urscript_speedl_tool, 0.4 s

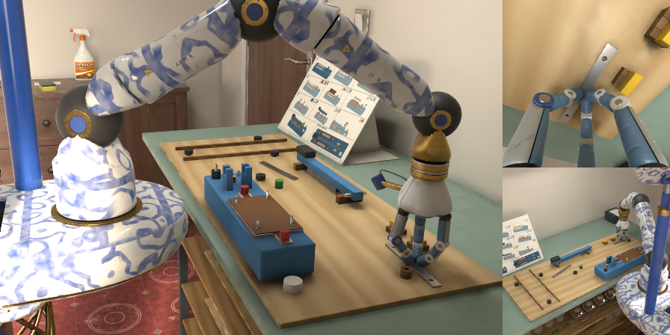R 296 444 842, 0 100 0, 96 0 28, 5, tips 0 -15 146, 6 5 146, -6 4 146. Base. Camera 470, 1 32 95, 100 -2 0

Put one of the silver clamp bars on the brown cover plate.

speedl(in_tool([0.001, -0.002, -0.023, 0.00, 0.00, 0.00]), a=5)
rq_move(255)
set_thumb([0.000, 0.014, -0.008])
set_index([-0.017, -0.010, -0.015])
set_middle([0.019, -0.009, -0.014])
set_base([0.000, 0.000, 0.000])
